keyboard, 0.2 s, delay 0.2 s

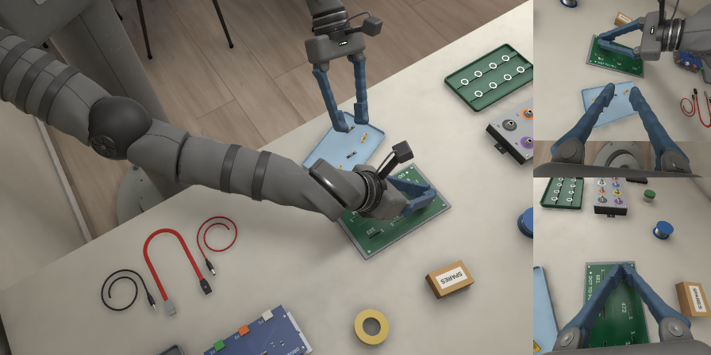R 225 779 348, 75 62 23, 48 -28 -83, 0. L 95 713 474, 19 68 -70, -86 -24 -46, 30. Camera 811, -8 89 45, 100 9 0

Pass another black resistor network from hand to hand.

R> a8 r14 s6 L> f7 s2 i6 j2 x7
